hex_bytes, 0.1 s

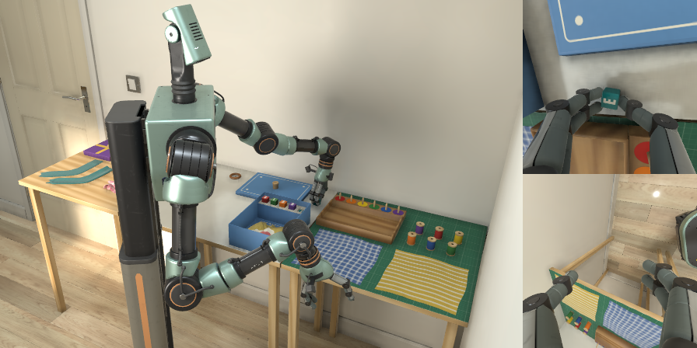R 192 898 1041, 42 91 4, -88 40 26, 92, tips 0 -55 146, 12 54 147, -12 54 147. L 236 992 1768, -17 98 -12, 55 19 81, 20, tips 0 19 145, 12 -17 147, -12 -18 146. Base. Camera 1819, 0 44 90, 100 0 0

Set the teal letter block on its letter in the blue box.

8008008008008008004538008008008008008008008008008067DC7B88017F87E6F64800800800800800800800800800800800800
